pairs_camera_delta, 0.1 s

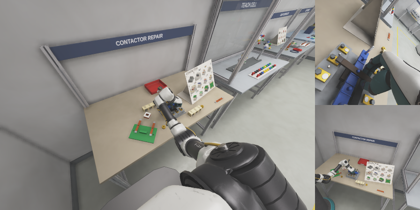R 136 15 857, 0 69 72, 83 -40 39, 15, tips 15 30 124, 23 60 126, 6 58 126, -10 41 66, -21 39 60. Base. Head -32 46. Camera 709, 0 -69 -72

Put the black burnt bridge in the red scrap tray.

position x=-1 y=+1 z=+0 grip=-15 thumb thumb_x=+2 thumb_y=+19 thumb_z=-6 index index_x=-1 index_y=-11 index_z=-3 middle middle_x=+0 middle_y=-6 middle_z=-4 ring ring_x=+0 ring_y=+0 ring_z=-2 little little_x=+0 little_y=+0 little_z=-2 | base forward=+0 left=+0 turn_left=+0.0
